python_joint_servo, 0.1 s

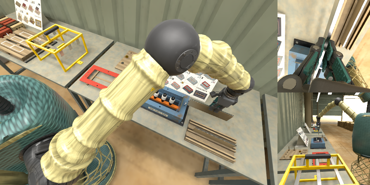R joints 136 4 -19 82 12 -54 42, 845 -428 215, 1 -1 -100, -91 -42 0, 8. Torso joints 649. Base. Camera 249 -404 863, 39 42 -82, 78 -62 5
arm.servo_j([2.366, 0.066, -0.325, 1.428, 0.210, -0.950, 0.738])
arm.gripper.move(0.008)
torso.move(0.649)
base.move(0.000, 0.000, 0.000)

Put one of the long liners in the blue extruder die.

arm.servo_j([2.398, 0.002, -0.295, 1.488, 0.234, -0.935, 0.779])
arm.gripper.move(0.000)
